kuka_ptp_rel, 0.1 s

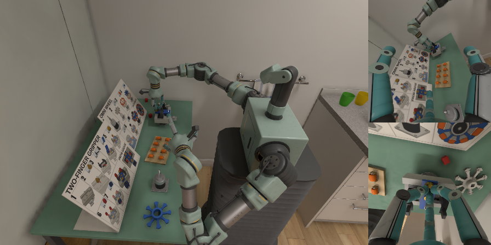R joints 101 47 -107 61 -112 104 -89, 589 -432 922, 0 0 -100, -35 -94 1, 5, tips 0 -10 147, 9 6 147, -9 5 147. L joints 48 28 -14 133 -118 88 -123, 416 33 1121, 23 -95 -23, -97 -20 -14, 142, tips 0 82 147, 71 -41 147, -71 -41 147. Torso joints 309. Base. Camera 360 703 1711, 3 -78 -62, -100 -6 3

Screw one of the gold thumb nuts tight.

R: PTP_REL {A1 -0.59, A2 -0.15, A3 0.62, A4 -0.55, A5 -0.40, A6 0.14, A7 6.90}
R: GRIP(4.5)
L: PTP_REL {A1 0.01, A2 -0.01, A3 -0.03, A4 -0.05, A5 -0.01, A6 -0.01, A7 -0.02}
